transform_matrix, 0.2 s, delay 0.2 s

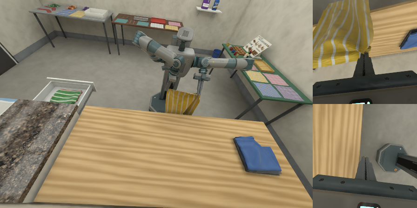R 563 -124 1093, 0 -13 -99, -100 2 0, 2. L 560 154 1088, 71 -2 -71, 3 100 0, 3. Base. Camera 1277 -220 1752, -63 3 -77, -8 99 11
right matrix: -0.022 -1.000 -0.002 0.563 -0.991 0.022 -0.135 -0.124 0.135 -0.001 -0.991 1.093; gripper: 0.002
left matrix: -0.708 0.026 0.706 0.560 0.019 1.000 -0.018 0.154 -0.706 0.000 -0.708 1.088; gripper: 0.003
base: 0.000 0.000 0.000

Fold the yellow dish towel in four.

right matrix: -0.022 -1.000 -0.002 0.562 -0.991 0.022 -0.135 -0.124 0.135 -0.001 -0.991 1.093; gripper: 0.003
left matrix: -0.708 0.026 0.706 0.560 0.020 1.000 -0.017 0.154 -0.706 0.002 -0.708 1.088; gripper: 0.000
